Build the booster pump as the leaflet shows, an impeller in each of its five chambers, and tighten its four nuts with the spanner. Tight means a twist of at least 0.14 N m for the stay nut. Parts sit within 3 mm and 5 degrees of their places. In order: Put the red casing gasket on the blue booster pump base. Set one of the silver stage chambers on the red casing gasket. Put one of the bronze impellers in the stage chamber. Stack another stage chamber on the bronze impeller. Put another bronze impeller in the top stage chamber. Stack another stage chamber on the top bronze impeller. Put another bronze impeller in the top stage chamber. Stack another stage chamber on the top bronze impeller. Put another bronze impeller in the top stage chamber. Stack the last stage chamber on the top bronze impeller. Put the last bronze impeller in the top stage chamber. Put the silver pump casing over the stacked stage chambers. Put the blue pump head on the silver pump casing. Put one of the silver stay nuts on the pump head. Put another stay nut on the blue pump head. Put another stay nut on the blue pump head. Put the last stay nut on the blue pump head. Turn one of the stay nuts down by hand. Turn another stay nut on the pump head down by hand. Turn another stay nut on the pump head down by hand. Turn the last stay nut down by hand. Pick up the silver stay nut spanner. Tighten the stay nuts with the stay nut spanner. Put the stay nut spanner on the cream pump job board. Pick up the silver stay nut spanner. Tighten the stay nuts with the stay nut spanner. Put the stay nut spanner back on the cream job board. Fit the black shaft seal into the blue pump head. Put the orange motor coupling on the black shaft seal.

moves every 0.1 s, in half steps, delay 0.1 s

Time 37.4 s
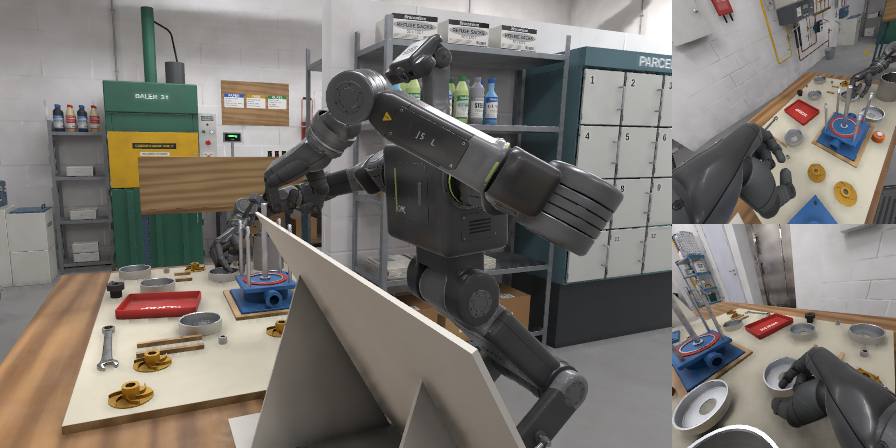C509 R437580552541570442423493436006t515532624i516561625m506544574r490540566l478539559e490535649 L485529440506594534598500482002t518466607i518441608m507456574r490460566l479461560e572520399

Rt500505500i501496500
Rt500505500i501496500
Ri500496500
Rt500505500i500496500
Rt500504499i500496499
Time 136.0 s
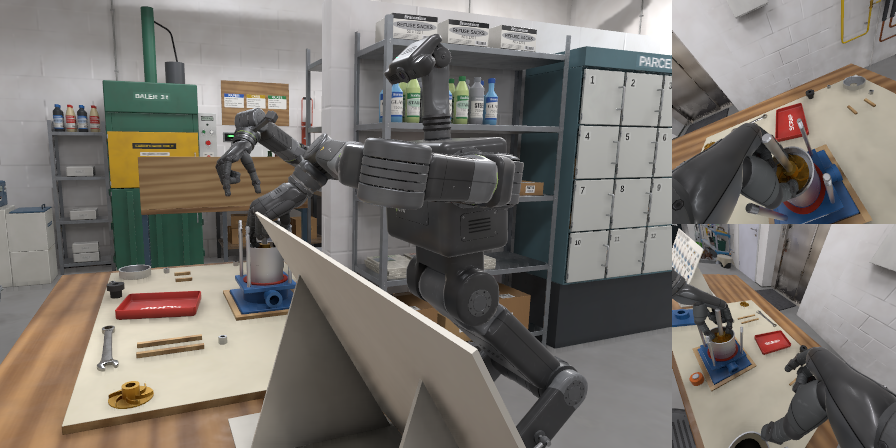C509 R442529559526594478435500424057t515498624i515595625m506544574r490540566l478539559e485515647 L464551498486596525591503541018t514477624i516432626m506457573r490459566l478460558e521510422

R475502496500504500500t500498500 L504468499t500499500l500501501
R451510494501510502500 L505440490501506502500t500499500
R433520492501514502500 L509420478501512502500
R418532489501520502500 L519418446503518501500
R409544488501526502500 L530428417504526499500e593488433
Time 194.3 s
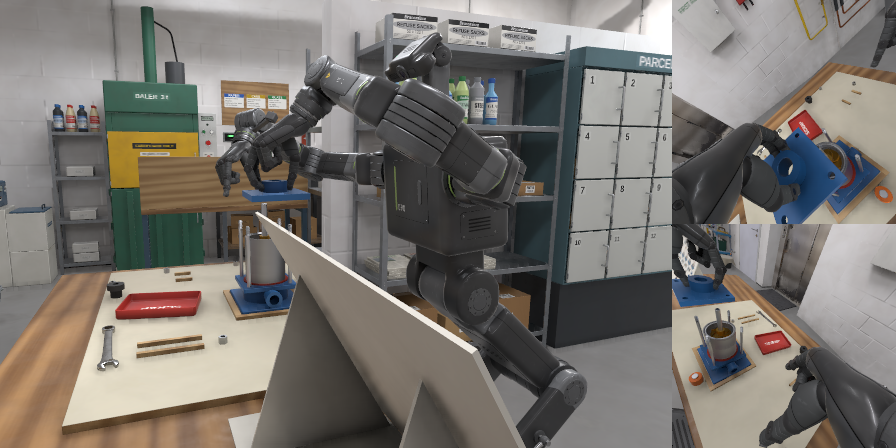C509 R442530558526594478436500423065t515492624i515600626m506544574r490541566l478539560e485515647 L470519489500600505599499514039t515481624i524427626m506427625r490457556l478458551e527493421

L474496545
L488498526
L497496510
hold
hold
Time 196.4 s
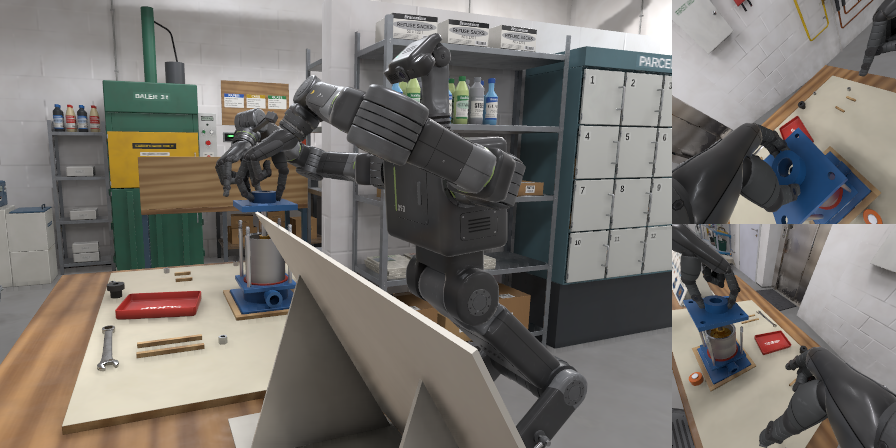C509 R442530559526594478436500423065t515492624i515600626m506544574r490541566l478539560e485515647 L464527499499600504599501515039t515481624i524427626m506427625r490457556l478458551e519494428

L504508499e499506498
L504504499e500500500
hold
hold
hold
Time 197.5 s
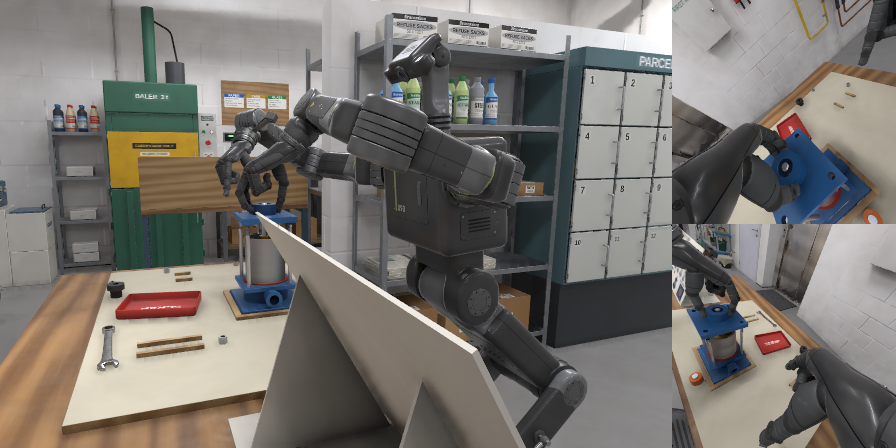C509 R442529559526594478436500423065t515492624i515600626m506544574r490541566l478539560e485515647 L464533499498600504599501515039t515481624i524427626m506427625r490457556l478458551e519497427

L504508499
L504506499
hold
hold
L504490499
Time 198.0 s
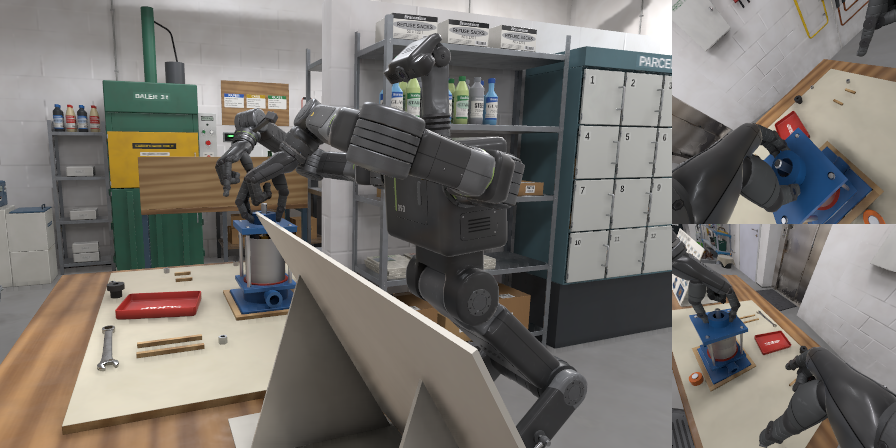C509 R442530558526594478436500423065t515492624i515600626m506544574r490541566l478539560e485515647 L464537499498600504599502515039t515481624i524427626m506427625r490457556l478458551e518499427

Lm501514496
hold
L504494499
L504502499501500497500
L504508499
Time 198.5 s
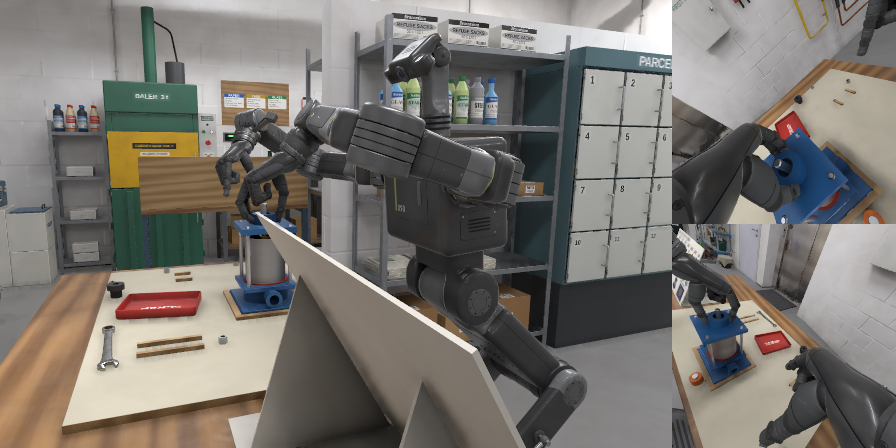C509 R442529559526594478436500423065t515492624i515600626m506544574r490541566l478539560e485515647 L464538499498600504599502515039t515481624i524427626m507427626r490457556l478458551e518499427

L502510499
L504504499
hold
L504492499
hold
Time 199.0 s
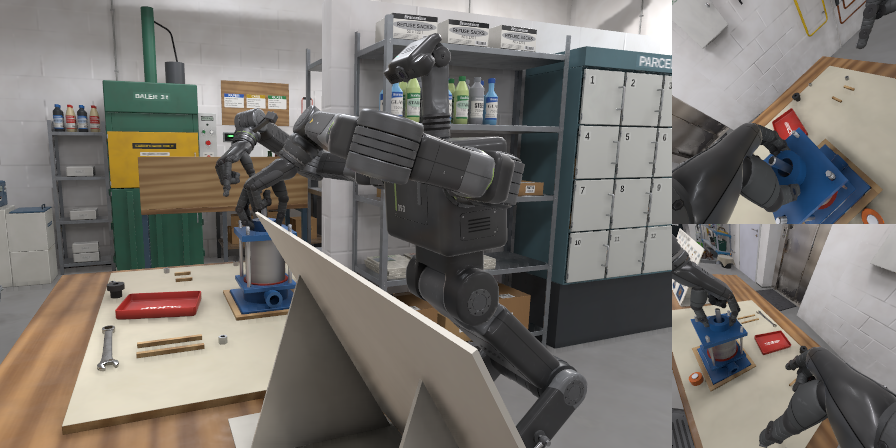C509 R442529559526594478436500423065t515492624i515600626m506544574r490541566l478539560e485515647 L464541499499600504599501515039t515481624i524427626m507427626r490457556l478458551e518501427

hold
L504500499t501484497i499510498m500507498
Lt500499500i500500501m500501500
Lt500501500i500499500m500499500
Lt500501500i500498500m500498500
Lt500501500i500498500m500498500
Lt500502500i500498500m500497500
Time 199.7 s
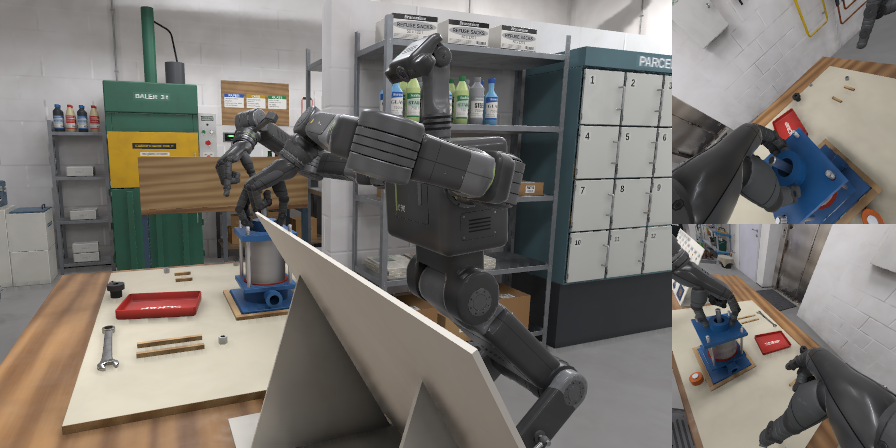C509 R442530559526594478436500423065t515492624i515600626m506544574r490541566l478539560e485515647 L464541499499600504599501515044t515484625i524424626m507425626r490457556l478458551e518501426

Lt500507499i499493499m500492499r500502504l500501503
Lt500509499i499491499m500489499r500501504
Lt500507500m500492500r500502507l501502506
Lt500503500i500496500m500497500l500501503
Lr500500504l500500503
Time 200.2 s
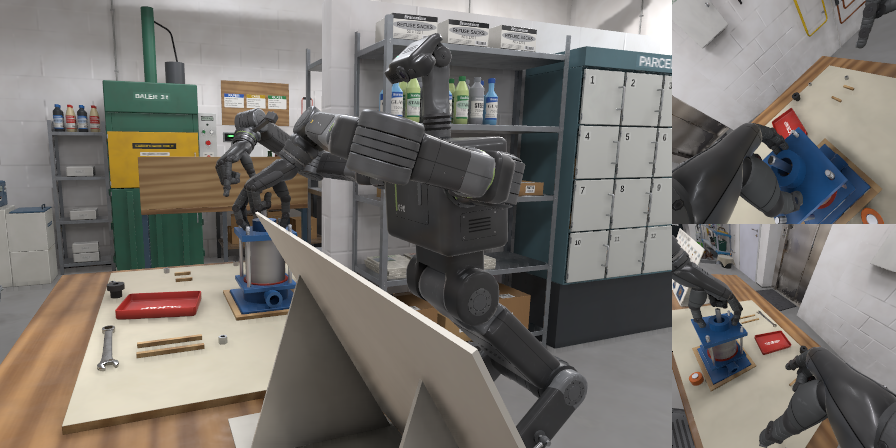C509 R442530559526594478436500423065t515492624i515600626m506544574r490541566l478539560e485515647 L464541499499600504599500515063t515492624i523415625m507414625r490459561l478460555e518501427

Lt500499500r500500502l500500502
Lr500500502
hold
Lr500500502l501500501
Lr500501501
hold
Ll500501501
hold
Ri501502500m500500504
Rt500498500i504504500m499504522
Rt500497499i507505499m498526543
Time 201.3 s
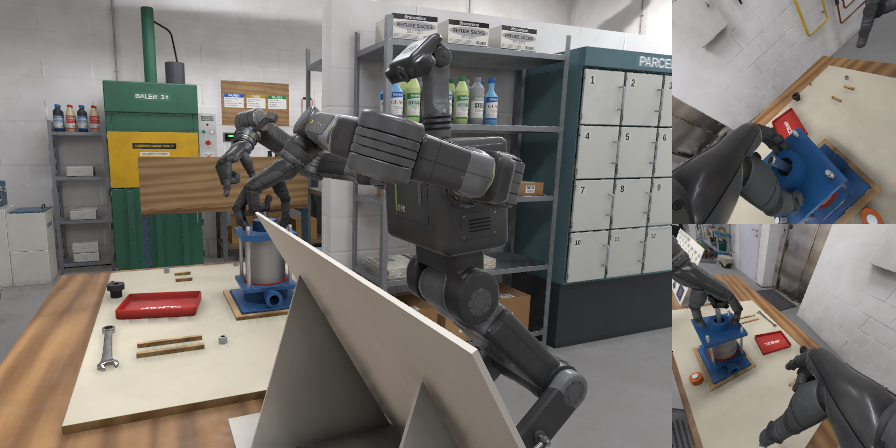C509 R442529559526594478436500423065t515492624i515600625m506544575r490541566l478539560e485515647 L464541499499600504599500515062t515492624i523414626m507415625r490460566l479461559e518502426

Rt500496499i507504499m498551545
Rm500552527
Rm502534508
Ri501502499m502519500
Ri501503499
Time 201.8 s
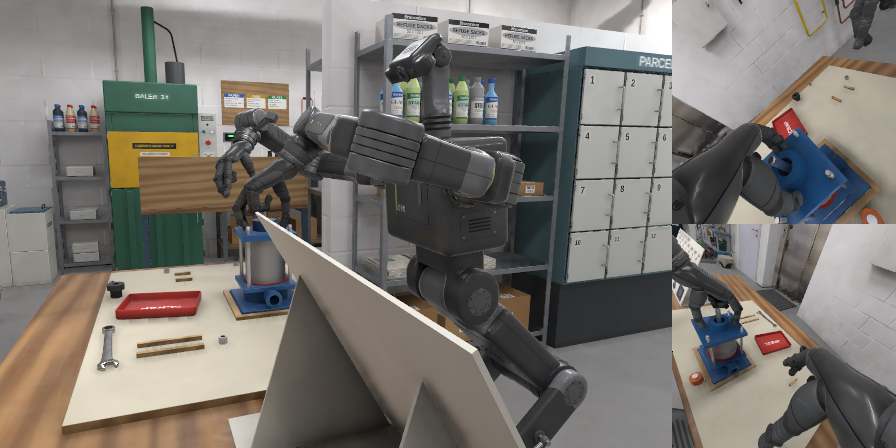C509 R442529559526594478436500423096t515488623i523603625m505597625r490541566l478539560e485515647 L464541499499600504599500515062t515492624i523414626m507415625r490460566l478461559e518501426

R502498499t500502501i501499500m501496500 L502496499
R491498499t500508501i500494500m500489500 L502484499
R478502499503498501500t500511501i500490500m500489500 L504466499501502502500
R457514498504498505500t500514501i500492499m500489500 L505442490503504501500
R440528498505496509500i500492499m500488500 L510426475504506501500e527470480
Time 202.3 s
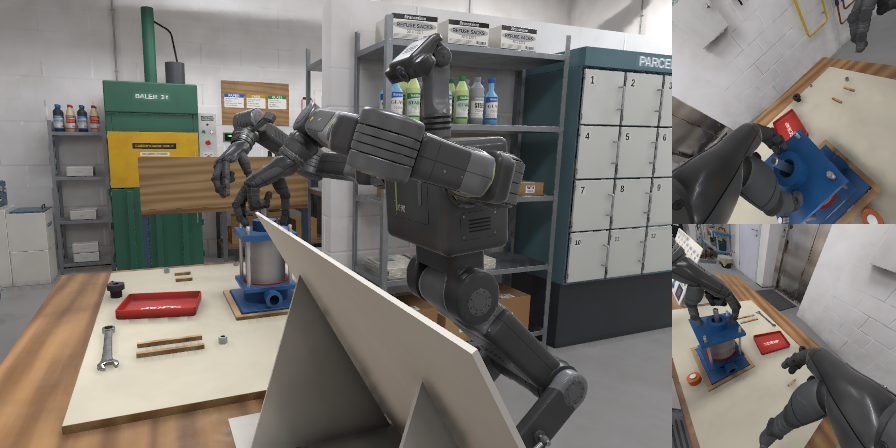C509 R440530559526594478436500423087t515493624i523595626m506595625r490541566l478539560e484515646 L464538499499600504599501515062t515492624i523414626m507415625r490460566l478461559e518500427

R427546498507494513500t500505499i500489500m500488500 L522432443509510501500e557482450
R423560498507494514500t500503498i500488500m500488500 L534450411513514502500
R423568498509494518500t500507499i500488500m500488500 L543474387517516500500
R423572498509492520500t500511500i500488500m500488500 L544492380519518500500
R423574500509492520500t500512500i500488500m500489500 L545504382519520500500
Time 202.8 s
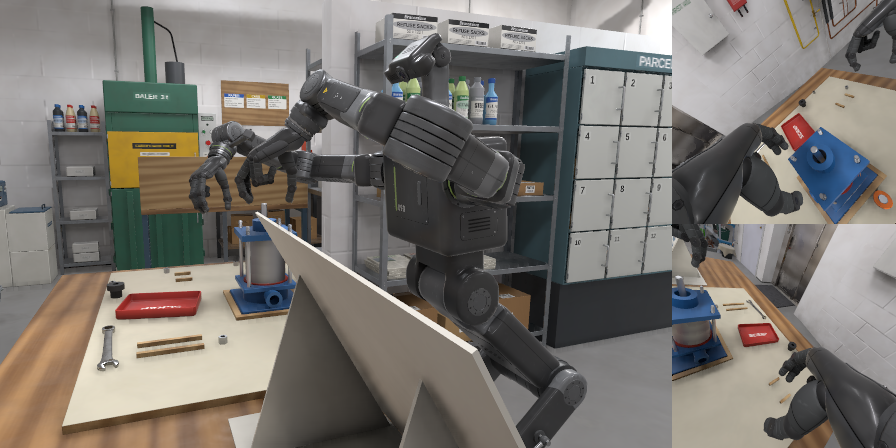C509 R422542559518597484440498420057t515507624i523580625m506577626r490541566l478539560e478518640 L469525484499599513600501506062t515492624i523414626m507415625r490460566l478461559e534500413

R423576500507492521500t500511500i500493500m500494500 L543508383519520500500
R424576501507492519500t500511500i500495500m500497500 L541512383518520498500
R424572501507492519500t500507500i500499500e477522464 L540512386516518498500
R430564499506494517500t500503499i500496499m500497499r500500499l501500499 L538510393514516497500
R438552499505496513500t500501500i500498500m500499500r500499500l501500500 L534506405512514498500e575510490
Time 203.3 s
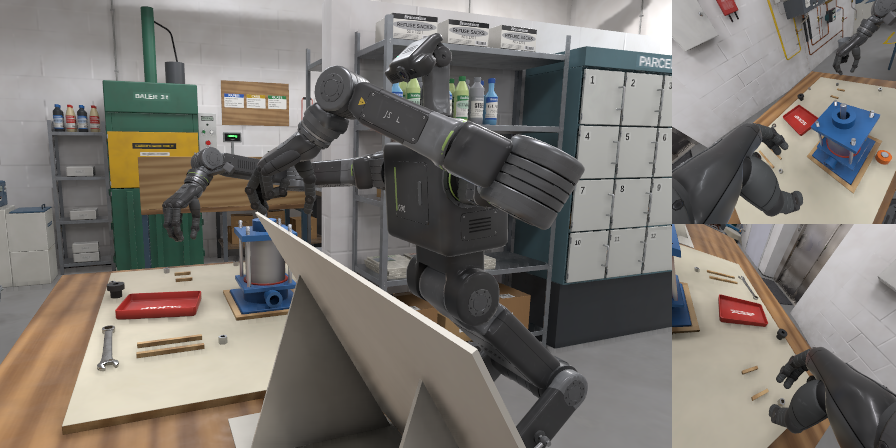C509 R402561559503600492446495416029t515523624i523568625m506567626r490541566l478539560e472525632 L479528456503596528599500490062t515492624i523414626m507415625r490460566l478461559e563513400

R454538502503498509500t500501500i500499500m500499500 L528504429e549506495
R467524503t501508499i500498500m500497499r500500499l500501499 L519500453504506499500e531504498
R484510502t500502500i500501500m500501500r500501500l500501500 L512500479
Rt500503500i500499500m500500499
R503498501501500502500t499499500i500501500m500502500r500500501l500500501
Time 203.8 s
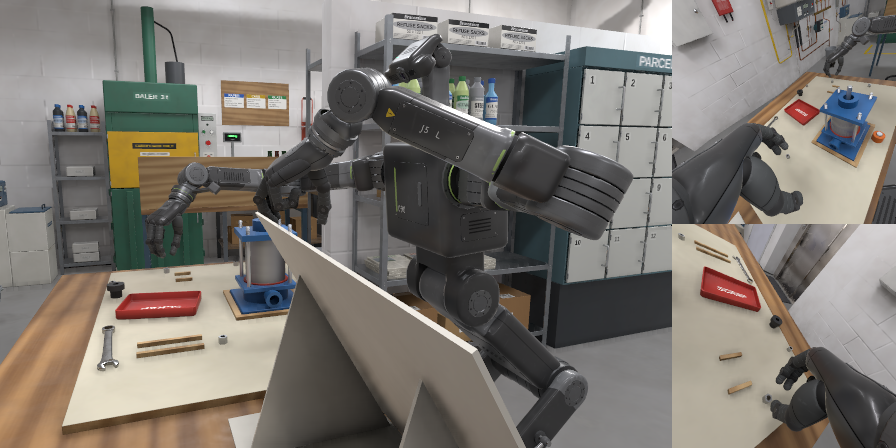C509 R391570559497600494449493414021t516528624i523565625m506564625r490540565l479539559e468528625 L485529440506594534598500482062t515492624i523414626m507415625r490460566l478461559e575515399

Rm500501500
Rt500499500
hold
hold
R501496502 L499498503
hold
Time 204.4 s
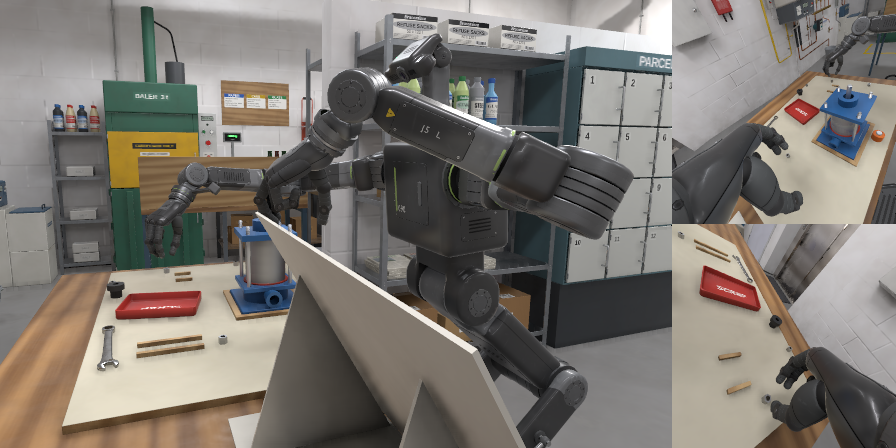C509 R391570559496600494449493414024t515527624i523566625m506566625r490540566l478539560e468528625 L485529440506594533598500482062t515492624i523414626m507415625r490460566l478461559e575515399

hold
R503496501
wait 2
R501512502500498500500
R501528502500496500500
R503542501
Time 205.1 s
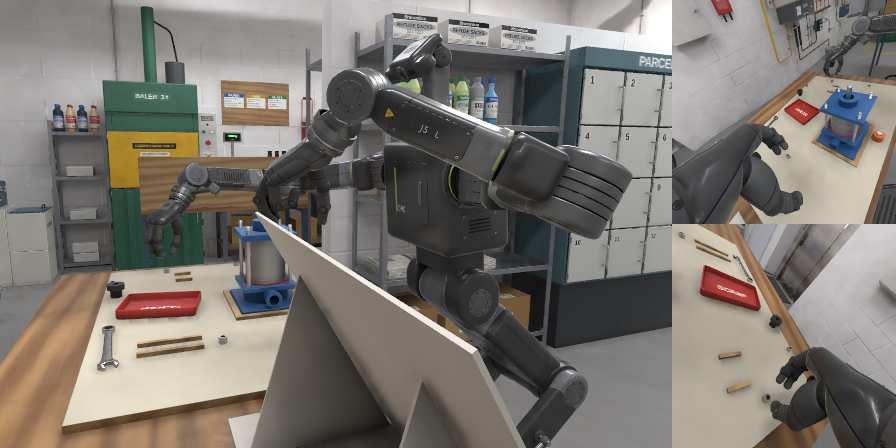C509 R391571559496600494449493414024t515527624i523566625m506566625r490540566l478539560e468528625 L485529440506594533598500482062t515492624i523414626m507415625r490460566l478461559e574515399

R503544501
R503538501500498500500
R503528501
R502514499
hold
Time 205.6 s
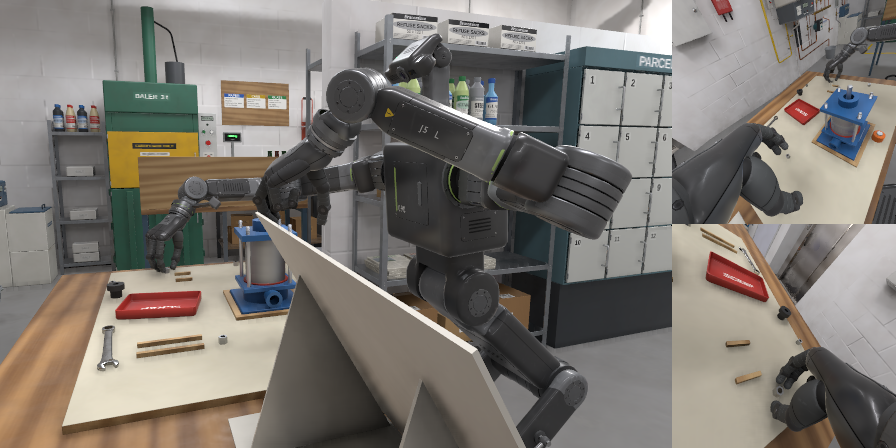C509 R391580559497600494451493413024t515527624i523566625m506566625r490540566l478539560e468533624 L485529440506594533598500482062t515492624i523414626m507415625r490460566l478461559e574515399

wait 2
Rt500502500i500498500m500498500
Rt500504500i500496500m500496500
Ri500496500
Rt500504500i500496500m500496500
Rt500504500i500496500m500496500
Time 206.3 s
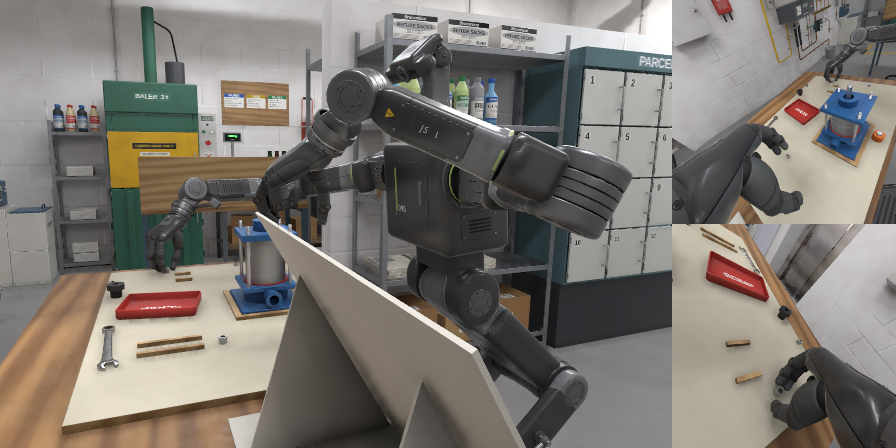C509 R391580559497600494451494413020t515528624i523563625m506563625r490540566l478539560e468533624 L485529440506594533598500482062t515492624i523414626m507415625r490460566l478461559e574515399

Rt500504500i500496500m500496500
Rt500505500i500495500m500496500
Rt500505500i500495500m500496500
Rt500505500i500495500m500496500
Ri500495500m500496500
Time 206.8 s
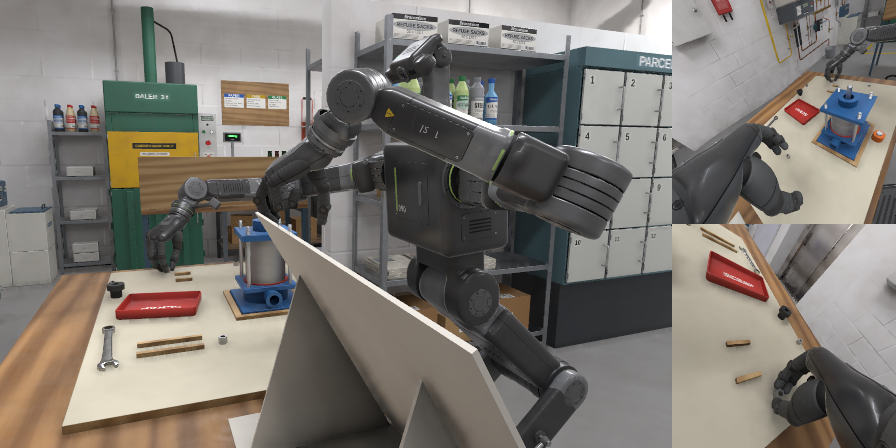C509 R391580559497600494451494413010t515532625i524557625m506557625r490540566l478539560e468533624 L485529440506594533598500482062t515492624i523414626m507415625r490460566l478461559e574515399

Rt500504499i500498500m500499500
Rt501511497i499496498m500497498r500500498l501500498
Rt502517494i498494497m500494496r500500497
Rt502519493i498493496m499493496l501500497
Ri498491497m499492497r500500497
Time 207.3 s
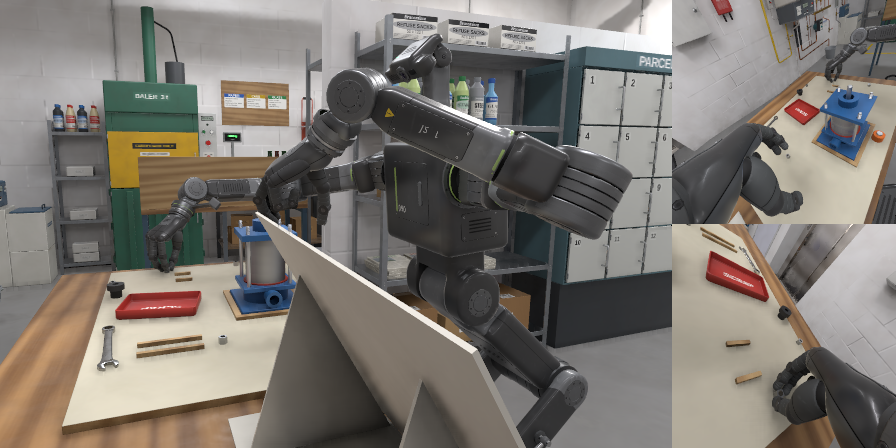C509 R391580559497600494451494413005t515534624i524554625m506555625r490540565l479539558e468533624 L485529440506594533598500482062t515492624i523414626m507415625r490460566l478461559e574515399

Rr500500497l501500498
Rt501516495r500500497l501500498
R503500501i498490496r500500497l500500498
hold
Ri497491496m500493496r500501497l500500498
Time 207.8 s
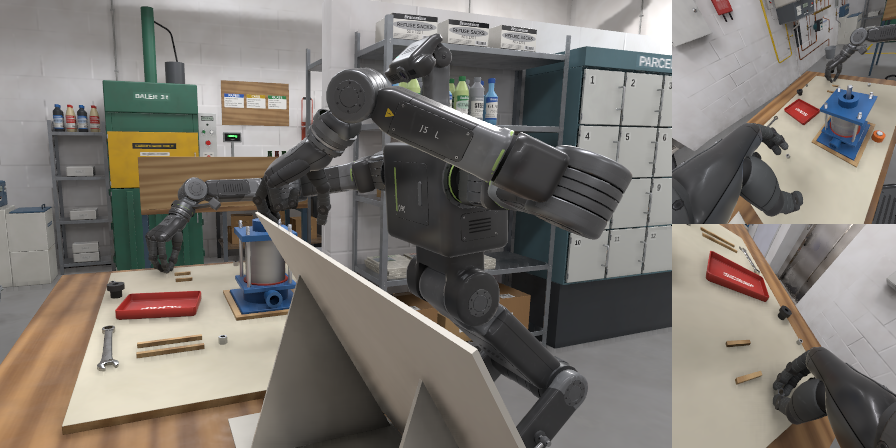C509 R391580559497600494451493413003t515536624i524554626m506554625r490540561l479539555e468533624 L485529440506594533598500482062t515492624i523414626m507415625r490460566l478461559e574515399

R503496501
R501490502t502516494i497492497r500501497l500501498
R503476501
R502462499
R510448492i498490496r500501499l500501499e500474506
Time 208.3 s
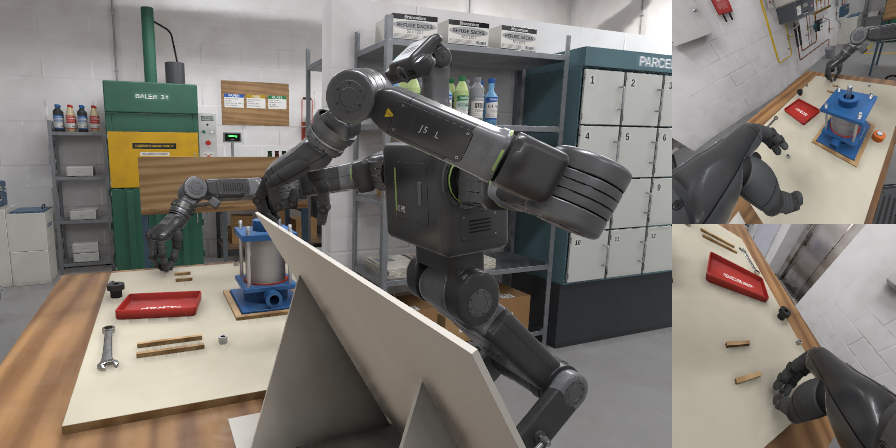C509 R391579559497600494451494413003t515537624i524555626m506555625r490541557l478540552e468532624 L485529440506594533598500482062t515492624i523414626m507415625r490460566l478461559e574515399

R523434481
R541422466
R557418452
R568418442 L502498499
R575424437
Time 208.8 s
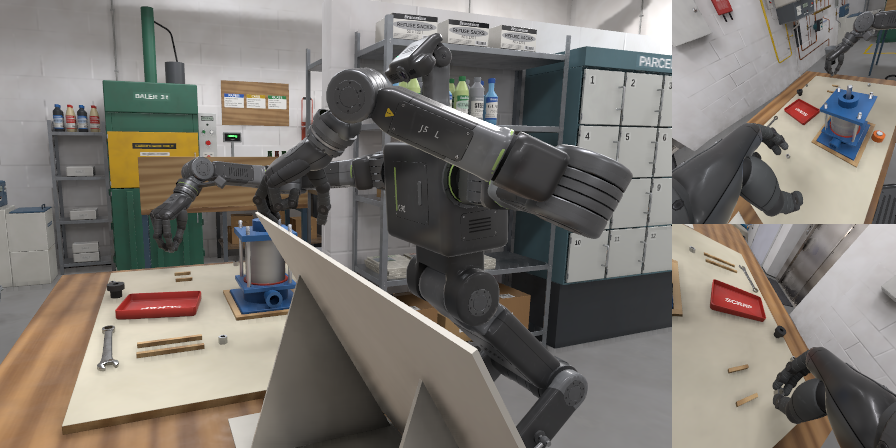C509 R398563553496600494451493413003t516537624i525554626m506555625r490542556l478541551e469525627 L485529440506594533598500482062t515492624i523414626m507415625r490460566l478461559e574515399

R577430435
R578434432e492468490
R581436429
R583440428
R583442428
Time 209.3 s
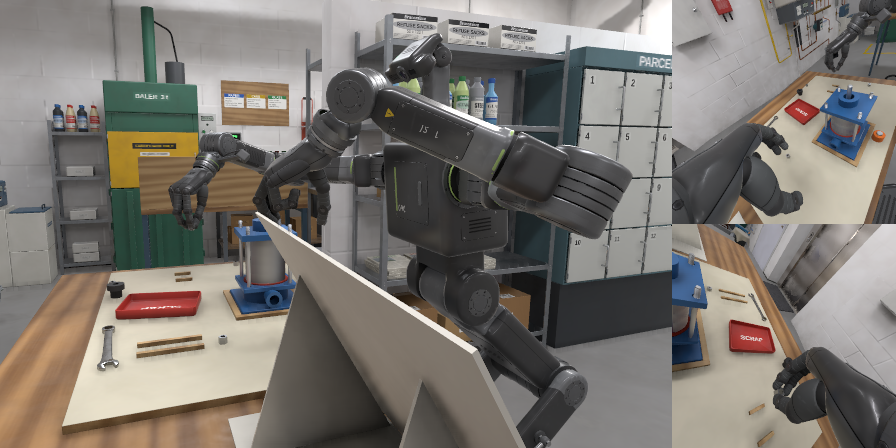C509 R416547537496600494451493413003t516537624i525554626m506555625r490542556l478541551e468518626 L485529440506594534598500482062t515492624i523414626m507415625r490460566l478461559e574515399

R585444428
R587448427
R587454427e481466454
R585464428e482466449
R580476431e483472447
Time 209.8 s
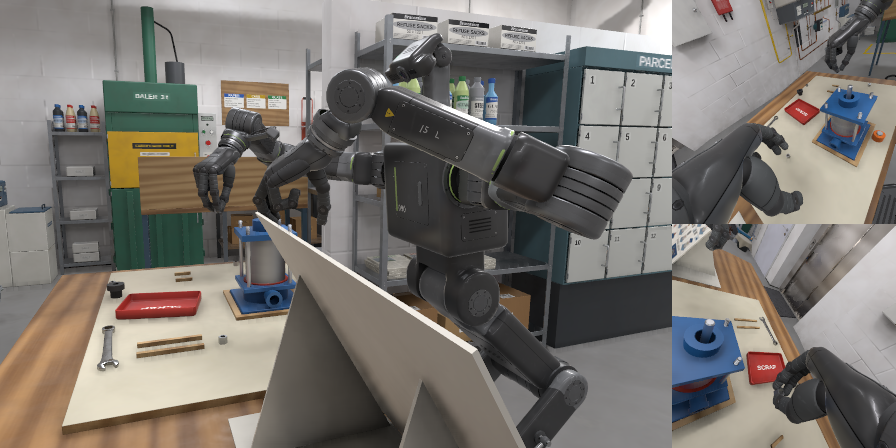C509 R437534519496600494451493413003t516537624i525554626m506555625r490542556l478541551e464511616 L485529440506594534598500482062t515492624i523414626m507415625r490460566l478461559e574515399

R565490445e486482450
R543506466
R522512486
R508508497497502499500t500515494r499501499l500501500
hold
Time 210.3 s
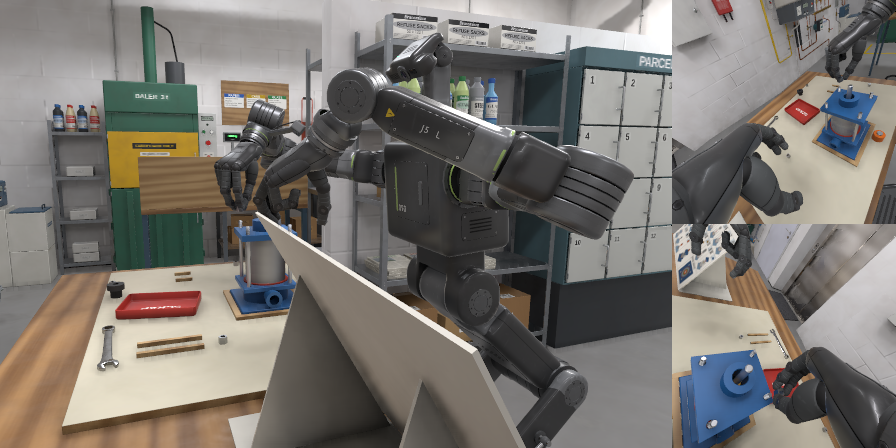C509 R450533507496600495451493413003t516537624i525554626m506555625r490542556l478541551e461508607 L485529440506594534598500482062t515492624i523414626m507415625r490460566l478461559e574515399

hold
Rt502516495i497492497
hold
hold
R501500504
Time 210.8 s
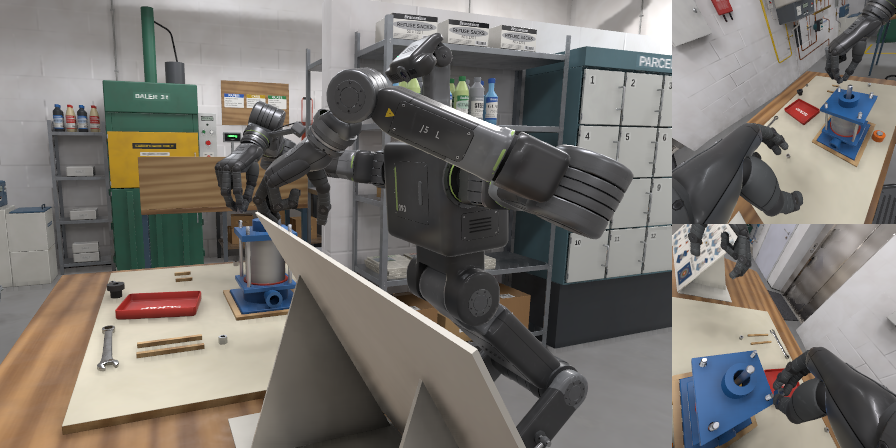C509 R450533507497600494450493414003t515537624i524555626m506555625r489543556l478542551e461508607 L485529440506594534598500482062t515492624i523414626m507415625r490460566l478461559e574515399

hold
hold
R501498504
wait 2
R501502502499500503500
R501508502497500503500
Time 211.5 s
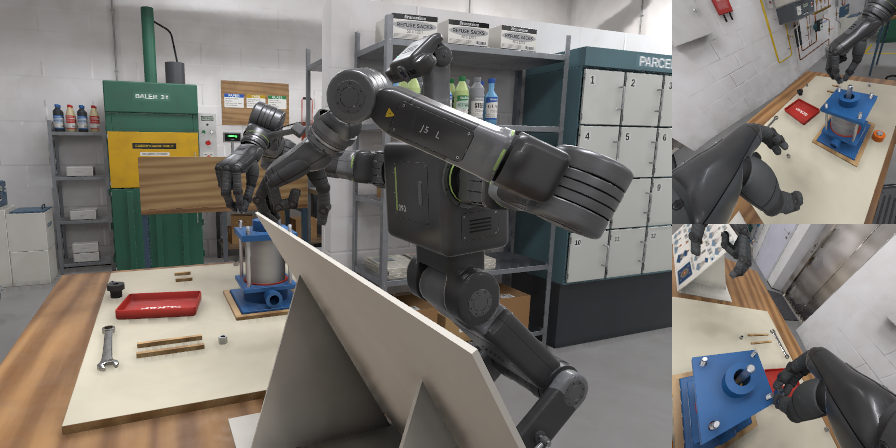C509 R450533507497600494450493414003t515537624i524555626m506555625r489543556l478542551e461508607 L485529440506594534598500482062t515492624i523414626m507415625r490460566l478461559e574515399

R501516502495500504500
R501520502
R503520501496500501500
R503520501
R501516502t500516494
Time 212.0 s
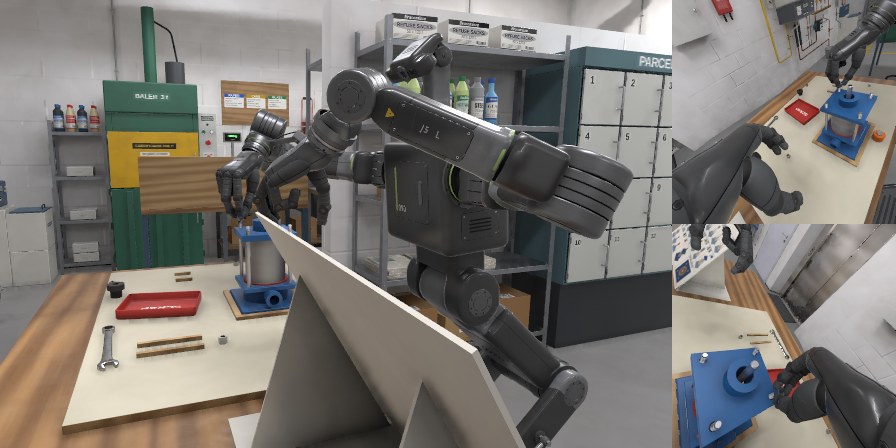C509 R450537506495599491450490414003t516537624i524555626m506555625r489543556l478542551e461511609 L485529440506594534598500482062t515492624i523414626m507415625r490460566l478461559e574515399

R501510502
R501506504
R501502504
hold
hold
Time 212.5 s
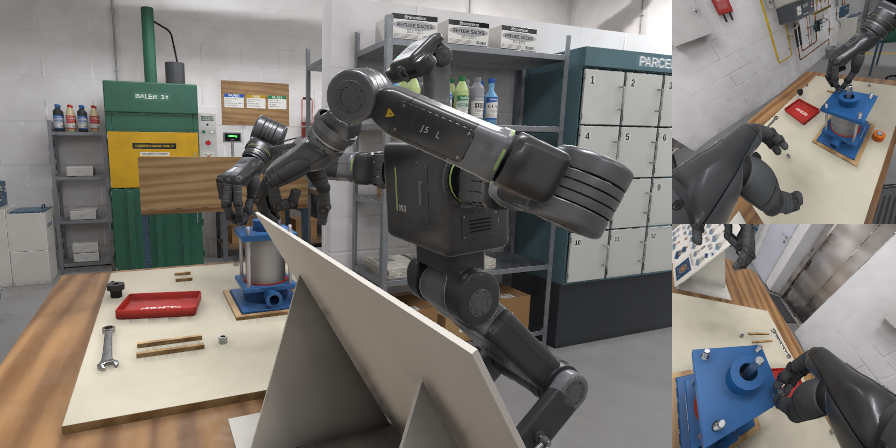C509 R450540506495599490450489414003t515537624i524555626m506555625r489543556l478542551e461513609 L485529440506594534598500482062t515492624i523414626m507415625r490460566l478461559e574515399

Rt500508497i499495498m500496498
Rt500501500i500499500m500499500
Rt500499500i500501500m500501500
Rt500498500i499502500m500502500
Rt500498500i499502500m500502500
Rt500497500i499502500m500503500
Rt500495500i500508500m500507500r500499504l501498502
Rt500496500i500508499m500507500l500499503
Rm500504500r500498507l501498505
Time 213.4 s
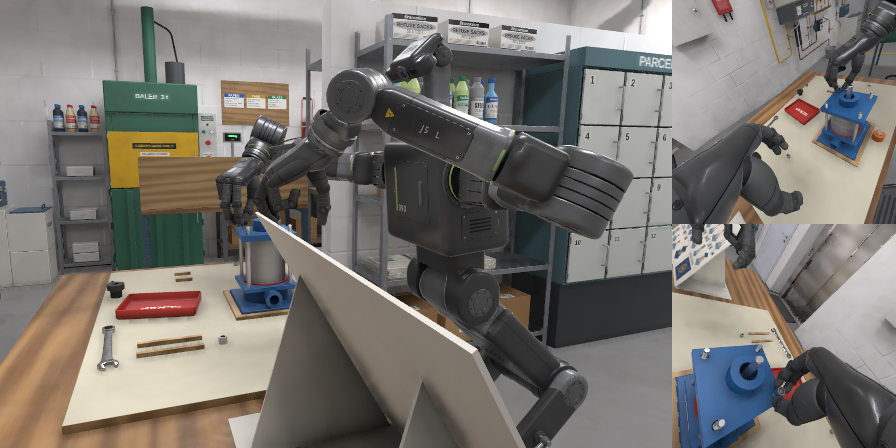C509 R450540506495599491450489414012t515533624i524560626m506560625r490543556l478542551e461513609 L485529440506594534598500482062t515492624i523414626m507415625r490460566l478461559e574515399

Ri500500499l500499503
Rm501499500r500500504
Ri500497500r500500502l500500502
Rr500500502
hold
Rr500500502l501500502
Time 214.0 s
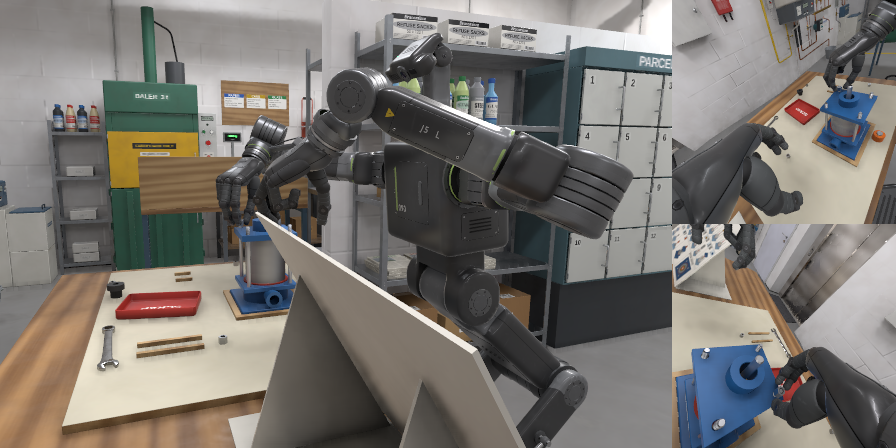C509 R450540507495599491450489414018t515530624i524563625m507563625r490541565l478540558e461513609 L485529440506594534598500482062t515492624i523414626m507415625r490460566l478461559e574515399

R503496501
R503484501
R501470504l500499501
R497450516500502500500
R494442532500506500500t500497500i500503500m500503500
R487468564500512500500
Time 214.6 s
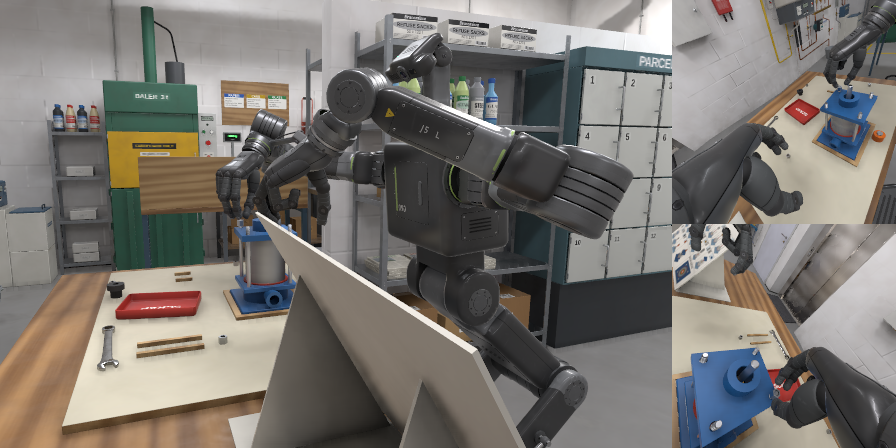C509 R450535507495599491450489414018t515530624i524563625m507563625r490541566l478539560e461511609 L485529440506594534598500482062t515492624i523414626m507415625r490460566l478461559e574515399

R480506592500516500500l501500500e531506580
R477540608502518499500e540522594
R477552608502520499500e546526594
R479558601502522499500e549528584
R479560597502524499500e553526579
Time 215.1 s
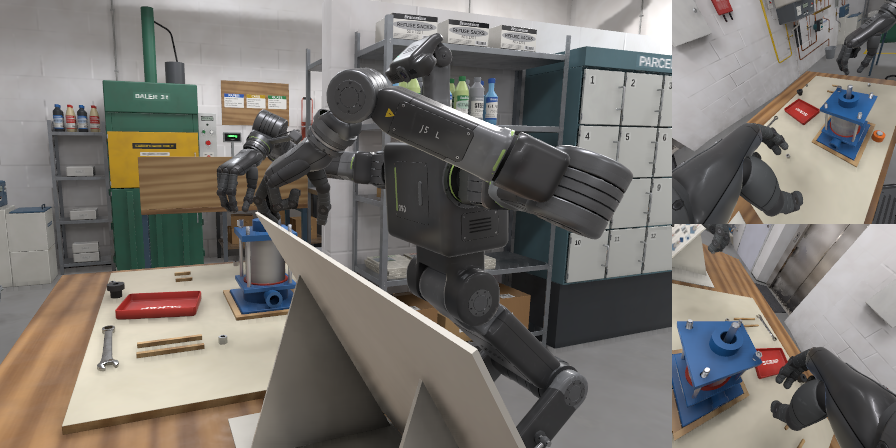C509 R445537528494599492439490421024t515527624i524566625m507566625r490541566l479539560e469512627 L485529440506594534598500482062t515492624i523414626m507415625r490460566l478461559e574515399

R479562597501524497500e558522575
R480564598501524497500
R480562598502524499500
R479562597502524499500
R477562597502522499500
